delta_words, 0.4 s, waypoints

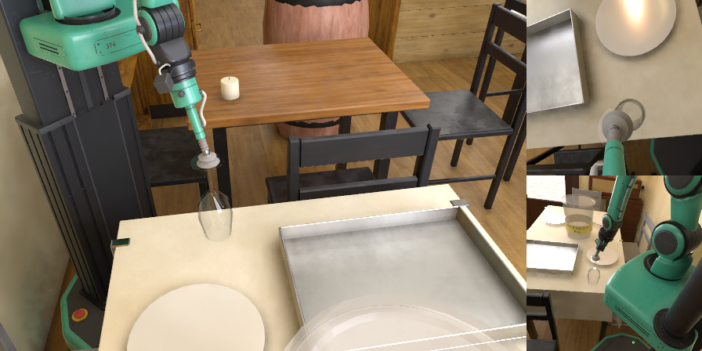R -113 500 720, 26 93 -25, -97 26 -5, 0. Camera 682, -1 59 81, 100 2 0

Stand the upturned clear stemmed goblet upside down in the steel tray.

R right 8 up 47 near 4 tipnear 2 tipright 3
